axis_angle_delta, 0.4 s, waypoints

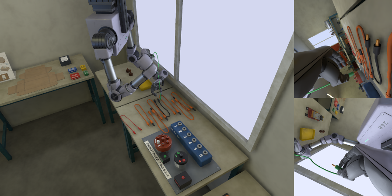R 291 -36 1321, 47 82 -33, -87 49 0, 6, tips 16 34 125, 21 55 126, 5 54 123, -12 43 56, -28 40 51. L 308 46 930, 46 -86 -22, 88 47 -2, 26, tips 15 -27 124, 22 -67 125, 5 -68 125, -11 -40 66, -27 -38 60. Base. Camera 581 -1238 1983, -21 74 -64, 97 23 -6

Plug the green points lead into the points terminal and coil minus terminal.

right position: 0.0 0.0 0.0; rotation: 0.66 0.75 0.07 0.5; gripper: 0.0; thumb: 0.1 1.0 -0.3; index: -0.1 -0.7 -0.3; middle: 0.0 -0.1 -0.1; ring: 0.0 0.0 0.0; little: 0.1 -0.1 0.0
left position: 1.7 -2.6 -0.3; rotation: 0.39 0.39 -0.83 0.4; gripper: 2.6; thumb: 0.0 0.0 0.0; index: 0.0 0.0 0.0; middle: 0.0 0.0 0.0; ring: 0.0 0.0 0.0; little: 0.0 0.0 0.0
